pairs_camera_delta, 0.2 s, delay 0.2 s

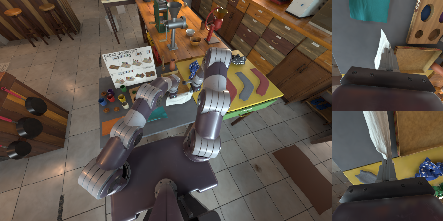R 207 -160 904, -6 30 95, -29 -92 27, 2. L 33 -110 878, -6 30 95, -28 -92 27, 2. Base. Camera 845, 0 -49 -87

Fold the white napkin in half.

R: position x=-3 y=-10 z=+2 rotation rx=+1.9 ry=-0.5 rz=+0.3 grip=-2 | L: position x=-3 y=-9 z=+3 rotation rx=+1.9 ry=-0.5 rz=+0.3 grip=-2 | base forward=+0 left=+0 turn_left=+0.0
